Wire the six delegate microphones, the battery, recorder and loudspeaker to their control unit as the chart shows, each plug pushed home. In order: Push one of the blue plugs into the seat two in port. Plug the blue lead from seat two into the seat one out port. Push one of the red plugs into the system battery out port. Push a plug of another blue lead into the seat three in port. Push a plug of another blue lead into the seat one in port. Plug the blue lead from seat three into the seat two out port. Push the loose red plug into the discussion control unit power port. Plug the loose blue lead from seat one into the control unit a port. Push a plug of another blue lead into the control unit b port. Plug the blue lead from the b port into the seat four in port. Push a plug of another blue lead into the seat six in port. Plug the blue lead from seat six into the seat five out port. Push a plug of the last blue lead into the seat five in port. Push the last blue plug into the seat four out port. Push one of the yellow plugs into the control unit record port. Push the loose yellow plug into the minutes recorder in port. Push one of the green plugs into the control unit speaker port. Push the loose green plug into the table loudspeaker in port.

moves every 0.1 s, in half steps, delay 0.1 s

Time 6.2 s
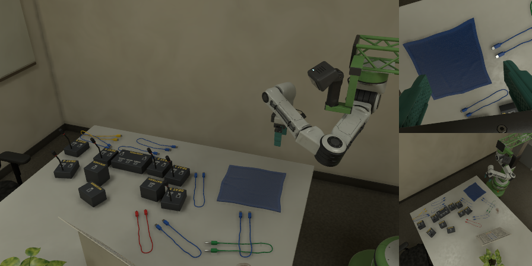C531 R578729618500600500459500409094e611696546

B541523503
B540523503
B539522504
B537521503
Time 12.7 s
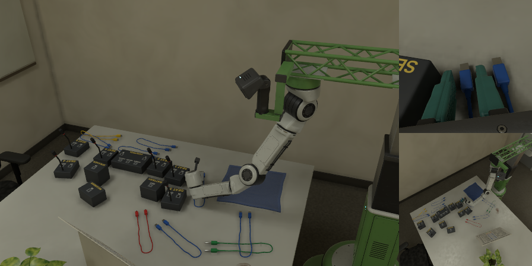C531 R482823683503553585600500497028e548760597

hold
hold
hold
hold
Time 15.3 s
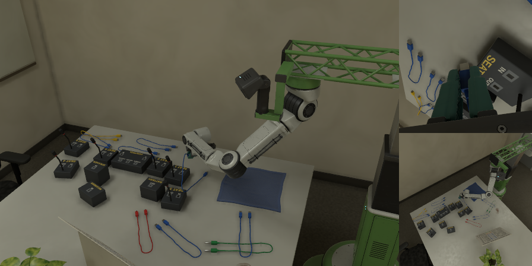C531 R474794687468584545512550415014e524735585

R446508516464534532500
R436514517462536530500
R423518515463534527500e464454576
R406524515466530522500e472462587
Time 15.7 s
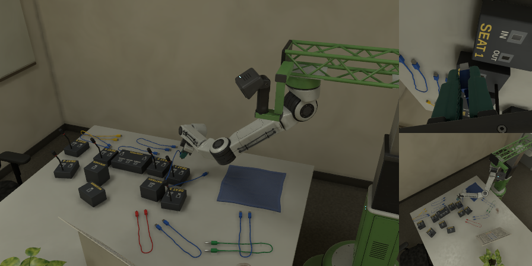C531 R462796691459585531479525405014e515725597

R396530513471524519500e486478596
R409530509483516511500
R432522504493508507500
R465512501
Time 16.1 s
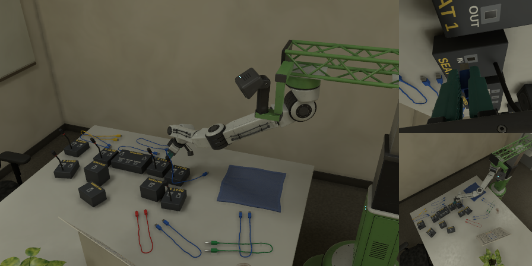C531 R442802694452585522460501408014e511720616

hold
hold
hold
R500510500
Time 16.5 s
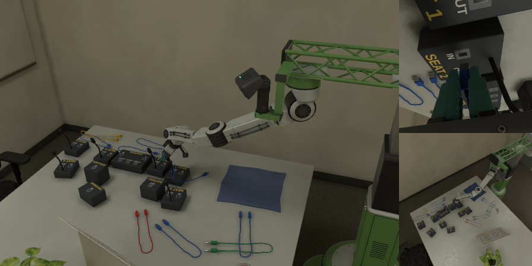C531 R438803694451585522459500409014e512721620

R499520501
R500520503
R500514500
R500512500
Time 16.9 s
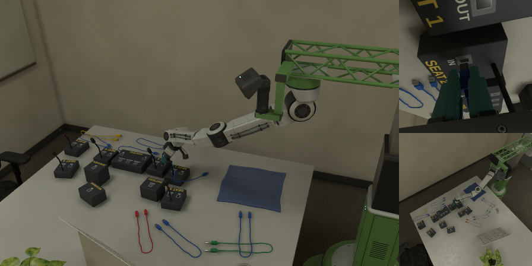C531 R438806694452585522459500409014e513722622

R500512500
hold
hold
R500502500
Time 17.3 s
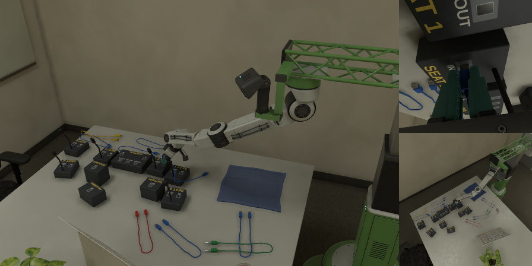C531 R437809694451585522459500409014e514723623

hold
R500504500
R500510500
R501516499
R500520500
R500520500499500499500
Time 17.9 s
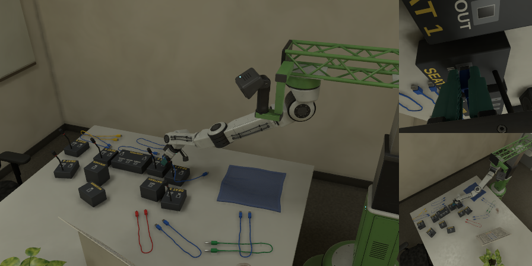C531 R437810694451584522459500409014e514724624

R500520500
hold
hold
R501506499
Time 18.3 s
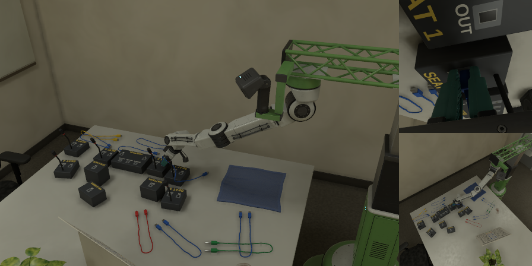C531 R437811694451585522459500409014e515725625

R500502500499500499520
hold
hold
hold
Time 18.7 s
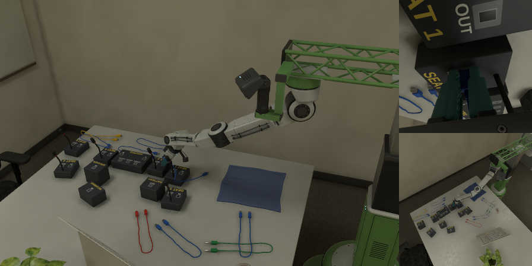C531 R437811694452585521459500409014e515725625

hold
hold
R501494499
R507482496
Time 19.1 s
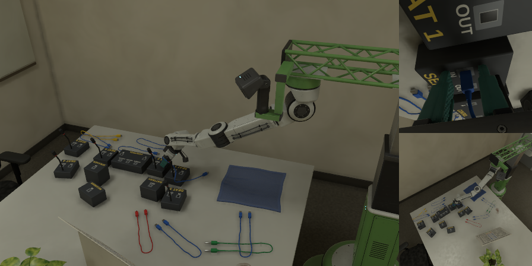C531 R437812694452585521459500409034e515725626

R516466493
R523450489e480474444
R527438488e479466440
R527420488501500499500e477458439
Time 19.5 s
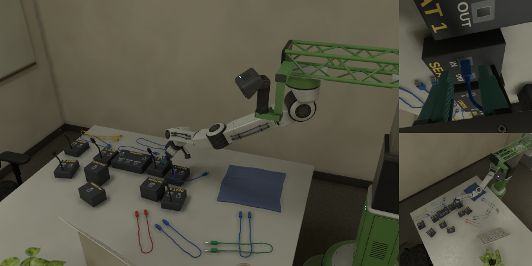C531 R440805693452585521459500409034e512722618

R526412489503498497500
R526442489507492490500
R528484492515486481500
R536510491521478469500
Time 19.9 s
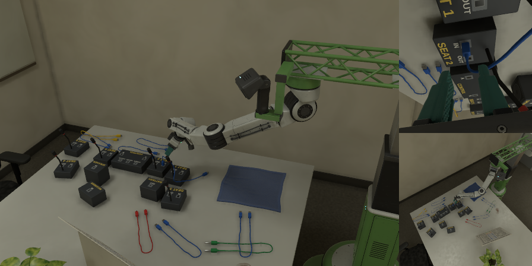C531 R446790690453585523462503408034e509715606

R543516487525472462500
R547516486525470460500
R548518484524470458500e521534469
R548516487524470458500e520532475
